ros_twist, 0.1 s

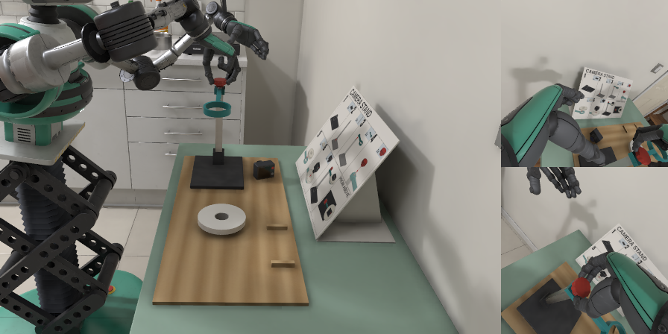R 477 80 280, -1 1 -100, 95 32 -1, 30, tips 15 24 124, 24 70 125, 6 70 125, -10 42 57, -22 41 52. L 555 263 331, -2 -89 -46, -100 0 5, 96, tips 15 12 123, 21 -106 124, 4 -106 125, -13 -107 122, -28 -104 102. Base. Camera 508 -1166 622, 5 90 -44, 100 -3 5

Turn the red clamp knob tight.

right_twist: {linear: {x: 0.007, y: 0.003, z: 0.001}, angular: {x: -0.06, y: -0.03, z: -2.11}}
right_gripper: {position: 0.016}
right_thumb: {thumb_x: 0.000, thumb_y: 0.000, thumb_z: 0.000}
right_index: {index_x: 0.000, index_y: 0.000, index_z: 0.000}
right_middle: {middle_x: 0.000, middle_y: 0.000, middle_z: 0.000}
right_ring: {ring_x: -0.010, ring_y: 0.007, ring_z: -0.004}
right_little: {little_x: -0.005, little_y: 0.014, little_z: -0.013}
left_twist: {linear: {x: 0.000, y: 0.000, z: 0.000}, angular: {x: 0.00, y: 0.00, z: 0.00}}
left_gripper: {position: 0.096}
left_thumb: {thumb_x: 0.000, thumb_y: 0.000, thumb_z: 0.000}
left_index: {index_x: 0.000, index_y: 0.000, index_z: 0.000}
left_middle: {middle_x: 0.000, middle_y: 0.000, middle_z: 0.000}
left_ring: {ring_x: 0.000, ring_y: 0.000, ring_z: 0.000}
left_little: {little_x: 0.000, little_y: 0.000, little_z: 0.000}
cmd_vel: {linear: {x: 0.000, y: 0.000}, angular: {z: 0.00}}
